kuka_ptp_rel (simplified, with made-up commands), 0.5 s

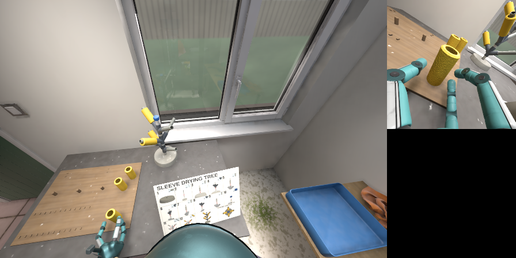R joints -101 1 65 -106 -41 -146, 215 411 67, 92 36 -18, 36 -93 -1, 47, tips 0 -64 152, 14 8 152, -14 8 153. Torso joints 750. Base. Head 8 43. Camera 112 11 851, 72 10 -68, 14 -99 0

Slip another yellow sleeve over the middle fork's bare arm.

PTP_REL {A1 4.42, A2 1.54, A3 -2.93, A4 -5.15, A5 3.34, A6 4.26}
GRIP(47.2)
